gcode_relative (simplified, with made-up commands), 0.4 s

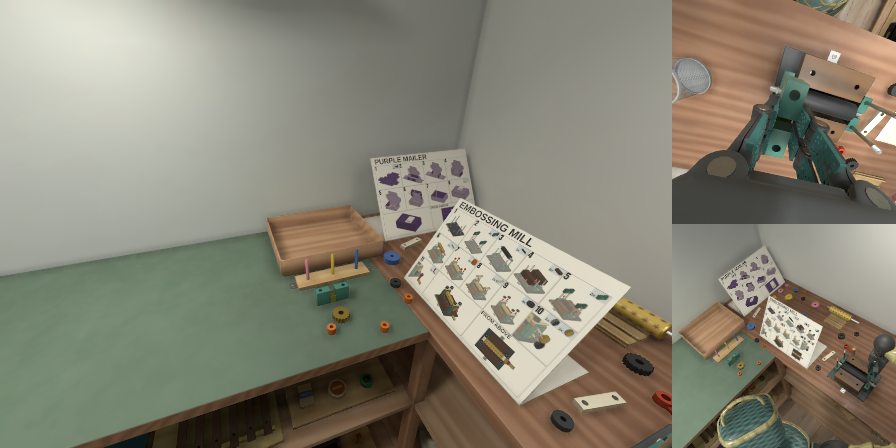R 514 -429 201, 0 1 -100, 60 80 0, 22. Base. Camera 127 49 598, 74 48 -47, 55 -84 0

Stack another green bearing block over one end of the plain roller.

G91 G1 X0.0 Y0.0 Z-8.2 A0.0 B0.6 C0.0 S10.2
